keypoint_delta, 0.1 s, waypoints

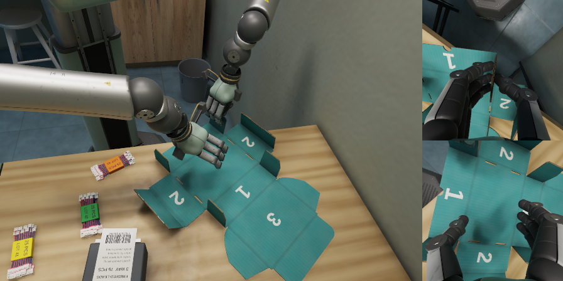R 33 624 461, 41 88 25, 84 -27 -46, 87, tips 0 -53 145, 23 52 146, 0 51 147, -23 52 146. L 79 658 635, -12 98 -12, 70 17 69, 0, tips 0 10 144, 23 -6 146, 0 -6 146, -23 -6 147. Base. Camera 1515, 7 77 63, 100 -9 0

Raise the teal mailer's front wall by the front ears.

R515517501529483521498500486t500499500i500500501m500500500r500501501 L500500499502501503495499497t500487494i500506498m500504498r500510496 B499500500
